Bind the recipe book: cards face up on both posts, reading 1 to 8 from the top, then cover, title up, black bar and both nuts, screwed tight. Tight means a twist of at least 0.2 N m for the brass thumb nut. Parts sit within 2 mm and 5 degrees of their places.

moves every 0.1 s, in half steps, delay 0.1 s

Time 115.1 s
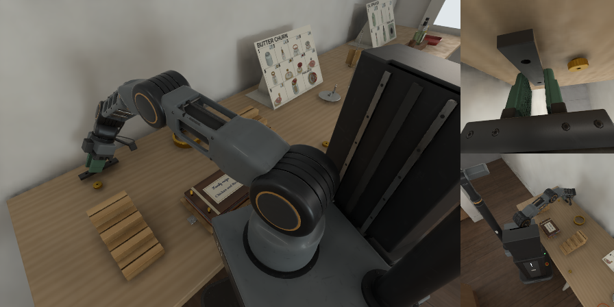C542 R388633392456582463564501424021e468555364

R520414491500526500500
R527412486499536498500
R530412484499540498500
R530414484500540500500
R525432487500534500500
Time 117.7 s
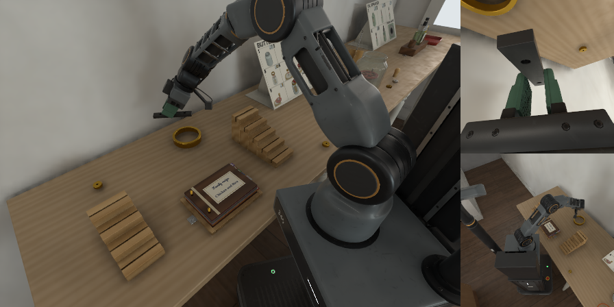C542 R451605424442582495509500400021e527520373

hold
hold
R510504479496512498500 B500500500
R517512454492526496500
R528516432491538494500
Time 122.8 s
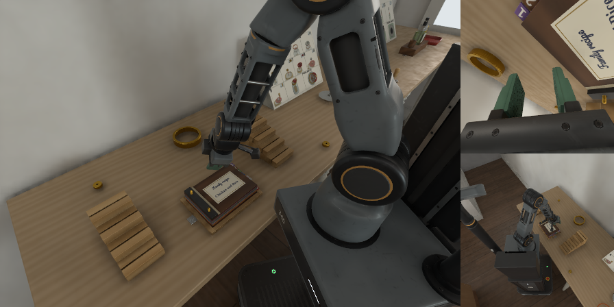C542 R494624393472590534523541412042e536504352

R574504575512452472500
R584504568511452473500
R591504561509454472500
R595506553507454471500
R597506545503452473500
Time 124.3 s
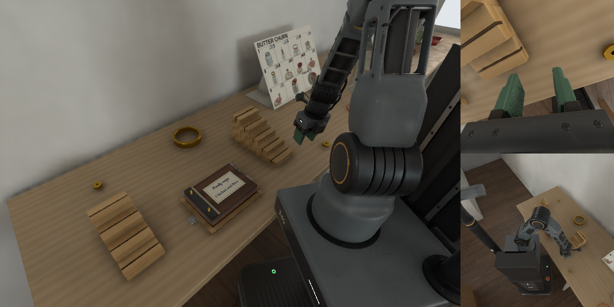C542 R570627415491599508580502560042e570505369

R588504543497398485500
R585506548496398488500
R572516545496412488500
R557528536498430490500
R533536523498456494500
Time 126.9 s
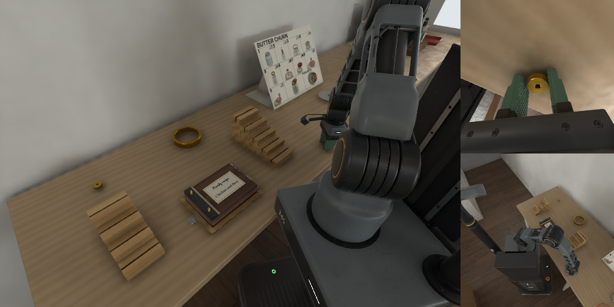C542 R594645427500600500499500600026e582522388

hold
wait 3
R500476500
R497450499
R490434492500492500500
R479432483500484500500
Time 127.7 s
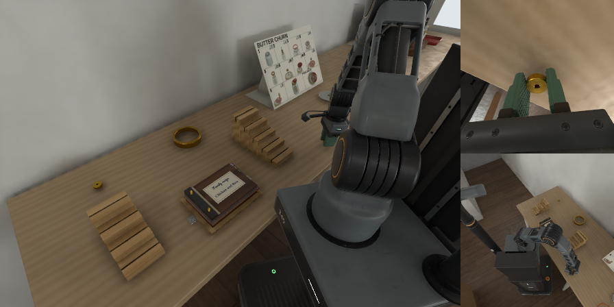C542 R593638427500600500498500600026e580516382

R456450468500468500500
R433472449500450500500
R418488438500440500500
R413492434498436501500
R410494433498434501500
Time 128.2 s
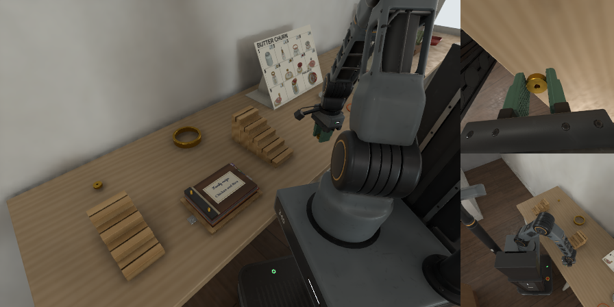C542 R575628413501600500453500588026e570506370

R408496435498432501500
R406496438500432500500
R404494442500434500500
R400494450499434503500
R397496457499434503500
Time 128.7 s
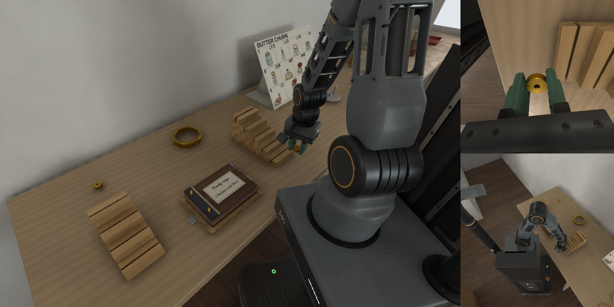C542 R549627397501600501410501543026e558501360

R397496457498436501500
R399496453498438501500
R401496445499440503500
R408496437499442503500
R414496428498442501500
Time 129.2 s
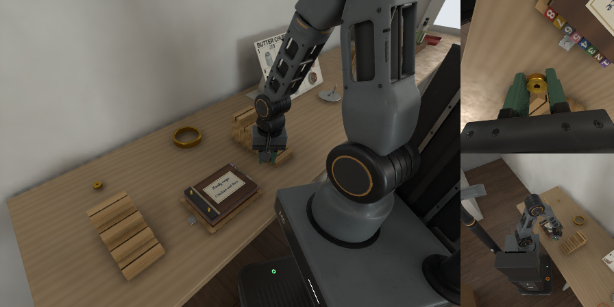C542 R523626383501600501401501487026e547501353

R418496420498440501500
R425496416498438501500
R428494411498436501500
R430494412498434501500
R426496415498432501500
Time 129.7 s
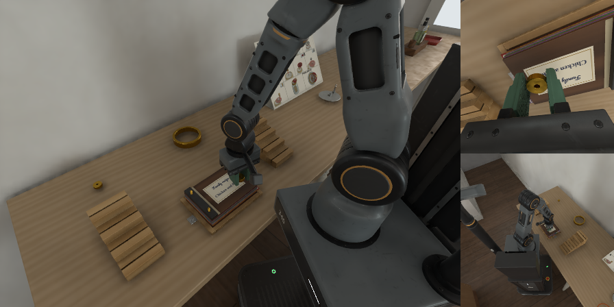C542 R505625363500600501421501438026e539500343

R427498426498438501500
R431498439498446501500
R450502459498464501500
R470508477498480501500
R485510493498492501500
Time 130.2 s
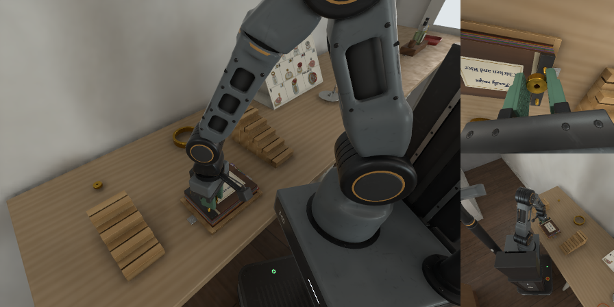C542 R488625347500600501459501409026e532503337

R496508498
hold
hold
hold
R498502501
R500506500
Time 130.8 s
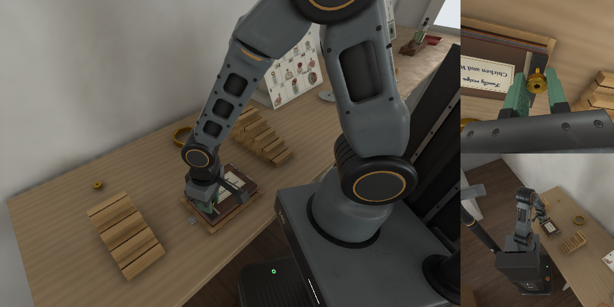C542 R488626347499600500460500408026e530504338

R500510500
R500512500
R500512500
R500510500
R502510499
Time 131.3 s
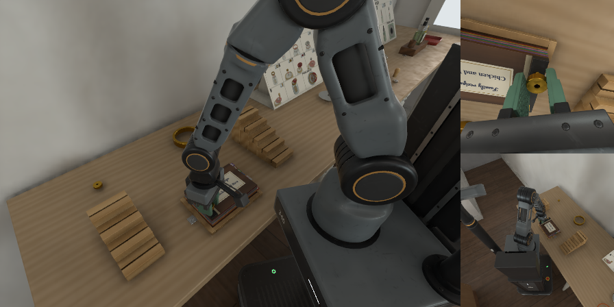C542 R488629346499600501460500408026e528505338

R502512499
R502512499
R500508500
hold
hold
R500504500500546500500
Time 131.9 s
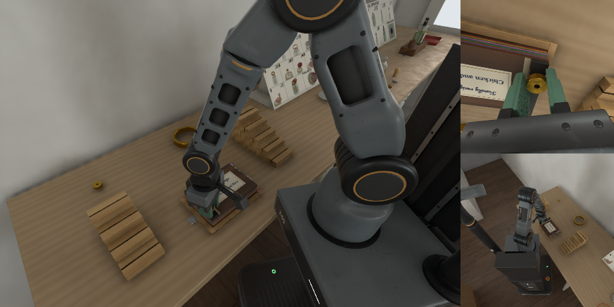C542 R488631346499600501460500408026e526506338

R500502500500592500500
R498500501500608500500
R498500501501612502500
R498500501499612503500
R498500501498610501500
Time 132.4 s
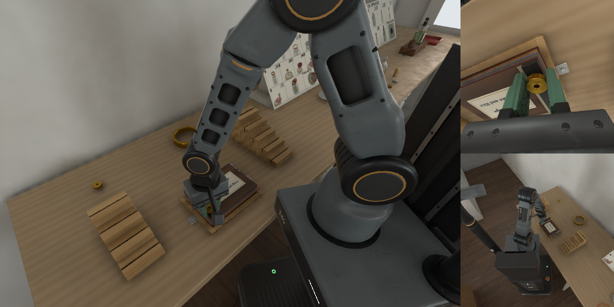C542 R488631347500600501405500470026e526506338

R498500501498610501500
R498500501501610502500
R499500503501612502500
R499500503498610501500
R499500503498612501500
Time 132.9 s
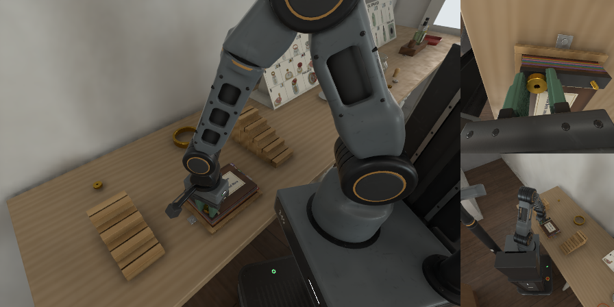C542 R488631347500600501426499567026e526506339

R499500503500612500500
R499500503500612500500
R499500503501610502500
R499500503501612502500
R499500503498612501500
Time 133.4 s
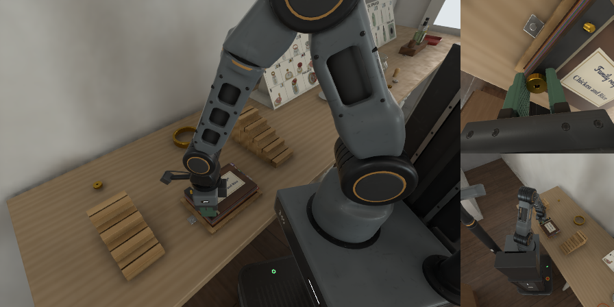C542 R488631346500600500521500598026e526506338

R501500504498610501500
R502500503500610500500
R502500503500612500500
R501500502500610500500
R501500502500610500500
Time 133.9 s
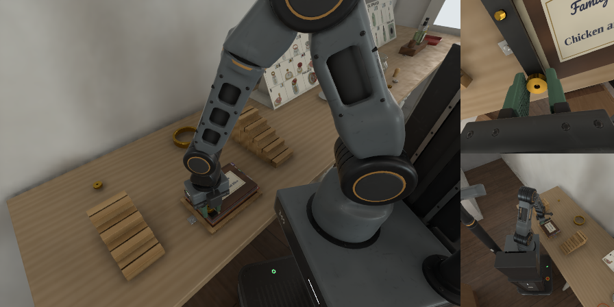C542 R488631346499600500595501531026e526506339

R501500502501612502500
R503500501501610502500
R503500501500610500500
R503500501498612501500
R503500501498612501510
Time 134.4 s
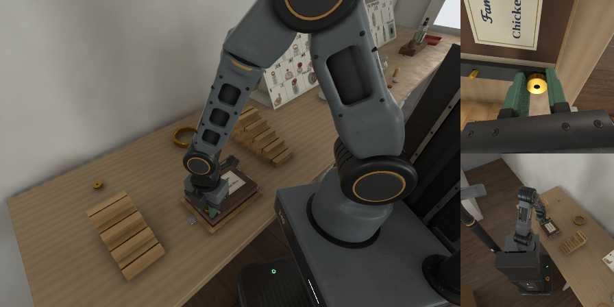C542 R488631347499600500567501426026e526506338

R502500499500608500509
R502500499500600500500
R502500499500562500500
R502500499500522500500
R500500500
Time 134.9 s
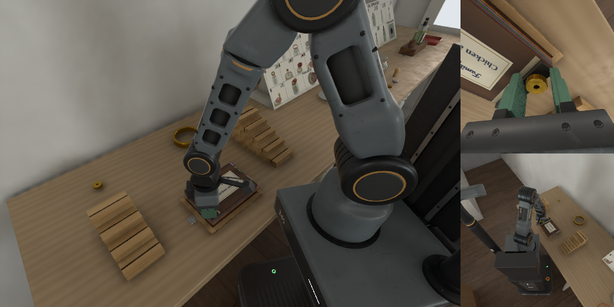C542 R488631346499600501505501400035e526506338

hold
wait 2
R500500500500454500500
R501500502500408500500
R501500502502390499500
R501500502502388499500
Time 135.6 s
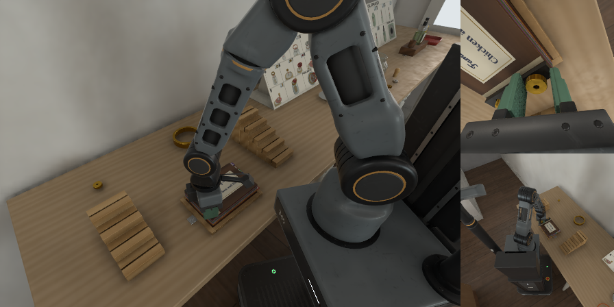C542 R488631347499600501547501412035e526506338

R500498500501390497500
R500498500499388498500
R500500500500390500500
R500500500500390500500
R500500500500388500500
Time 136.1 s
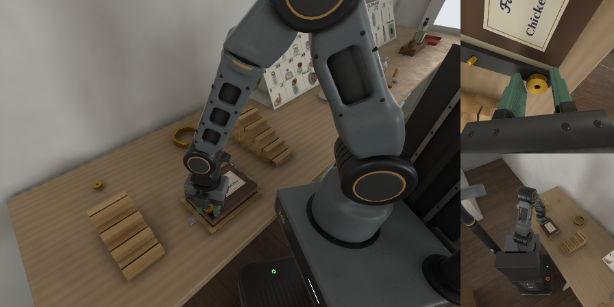C542 R488631347499600500600501496035e526506338

R498500501502390499500
R500500500502390499500
R500498500500390500500
R500498500500390500500
R500500500502392499500
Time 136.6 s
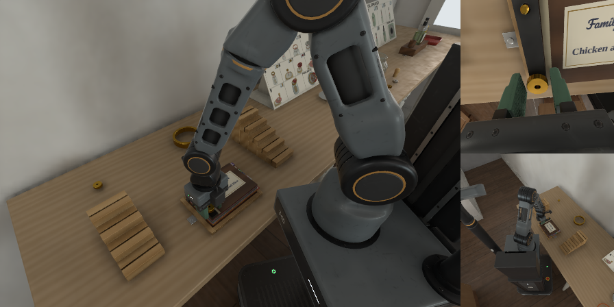C542 R488631347499600500554500584035e526506338

R500500500502390499500
R500500500501388497500
R500500500501388497500
R500500500500390500500
R500500500500390500500
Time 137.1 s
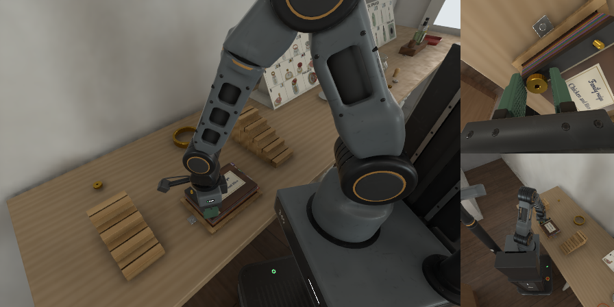C542 R488631347500600501455499589035e526506338

R501500502500390500500
R500500500500388500500
R500500500502390499500
R500500500502390499500
R500500500500390500500
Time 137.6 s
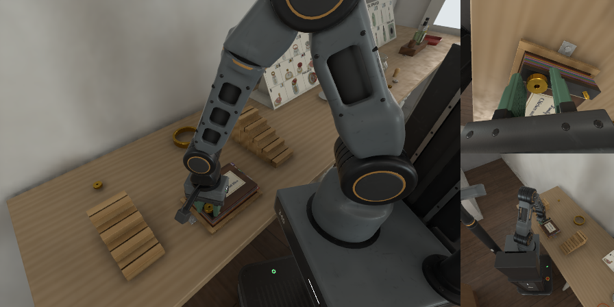C542 R488631347500600501400500496035e526506338

R500500500500390500500
R500500500500390500465
R500500500502390499500
R498500501502396499500
R500500500500436500500
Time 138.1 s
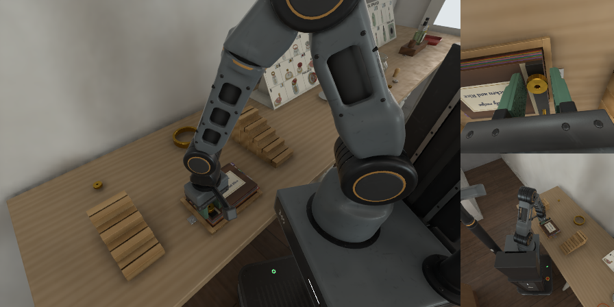C542 R488631347499600501443501417033e526506338

R500500500500476500500
hold
hold
hold
hold
R500500500500548500500
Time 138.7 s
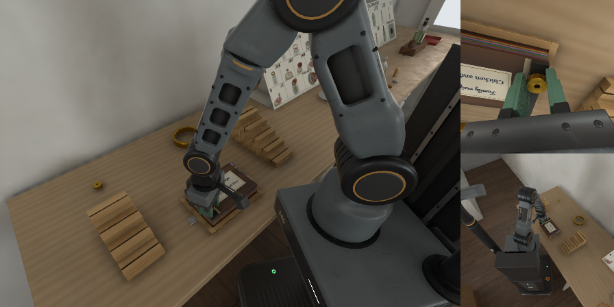C542 R488631347499600501461501408026e526506338

R500500500498594501500
R500500500498610501500
R500500500498610501500
R500500500500610500500
R500500500500612500500
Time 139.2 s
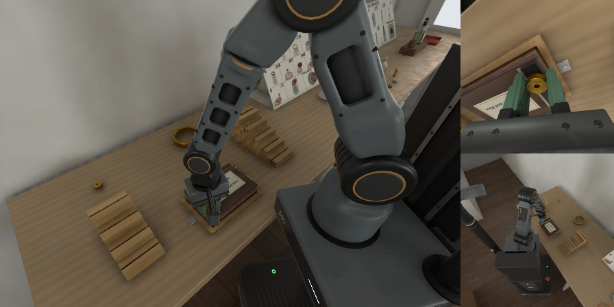C542 R488631347500600501400500490026e526506338

R499500498500612500500
R499500498498612501500
R499500498498610501500
R498500501501608502500
R498500501501610502500
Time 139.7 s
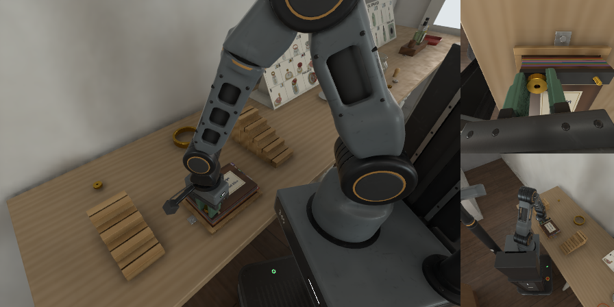C542 R488631347500600501441499581026e526506338

R498500501498612501500
R498500501498612501500
R500500500500610500500
R500500500500610500500
R500500500501610502500
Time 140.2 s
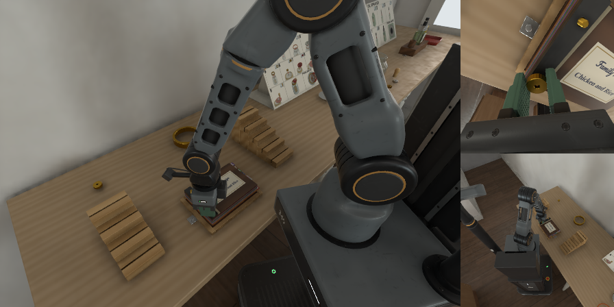C542 R488631347500600500530500595025e526506338

R500500500501612502500
R500500500498610501500
R500500500498610501500
R500500500498610501500
R500500500498612501500
